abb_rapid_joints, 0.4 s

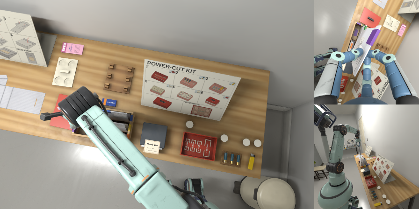R joints -40 16 78 5 62 56, 432 392 446, 15 32 -93, 94 -34 3, 5, tips 0 -17 147, 6 4 146, -5 4 147. Torso joints 284. Base. Camera 272 140 1222, 21 -1 -98, -6 -100 0
MoveAbsJ [-39.6,16.1,78.0,5.3,61.7,56.3], vmax, fine, tool0;
g_MoveTo 4.6;
Set_thumb [0.0,-16.9,146.7];
Set_index [6.1,3.9,146.0];
Set_middle [-5.1,4.4,146.5];
Set_torso [283.6];
Set_base [0.0,0.0,0.0];

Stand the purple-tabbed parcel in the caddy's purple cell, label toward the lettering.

MoveAbsJ [-43.5,23.4,79.5,8.0,54.1,49.6], vmax, fine, tool0;
g_MoveTo 0.0;
Set_thumb [0.0,-3.4,140.5];
Set_index [-7.8,-4.6,136.1];
Set_middle [9.8,-5.4,136.3];
Set_base [0.1,0.1,0.0];
